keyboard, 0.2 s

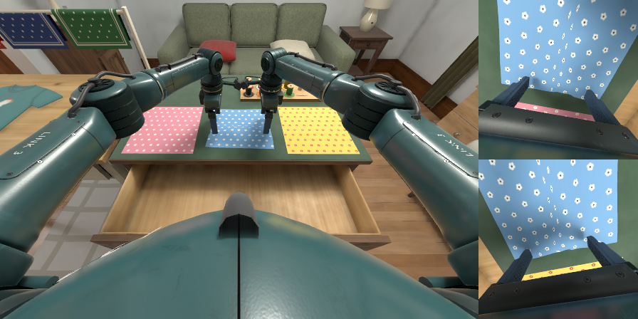R 97 421 516, -1 100 -1, 1 1 100, 106. L -87 422 518, -1 100 0, -1 0 -100, 106. Base. Head 0 52. Camera 1238, 0 79 62, 100 0 0

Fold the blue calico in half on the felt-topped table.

R> a4 f1 s16 L> d5 f1 s16
